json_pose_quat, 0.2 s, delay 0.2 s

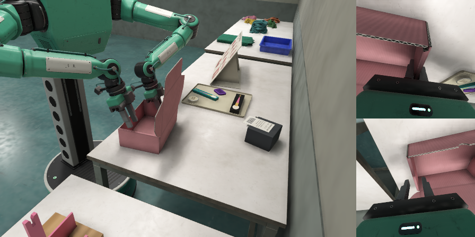R 568 -161 925, 36 12 -92, -32 95 0, 34. L 520 81 846, 36 13 -93, -33 94 1, 10. Base. Camera 1131 -714 1422, -46 72 -52, 82 57 5
{"right": {"position": [0.568, -0.161, 0.925], "rotation": [0.192, -0.159, 0.968, 0.032], "gripper": 0.034}, "left": {"position": [0.520, 0.081, 0.846], "rotation": [0.190, -0.163, 0.968, 0.036], "gripper": 0.010}, "base": [0.000, 0.000, 0.000]}

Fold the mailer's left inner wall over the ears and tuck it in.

{"left": {"position": [0.520, 0.081, 0.823], "gripper": 0.009}}
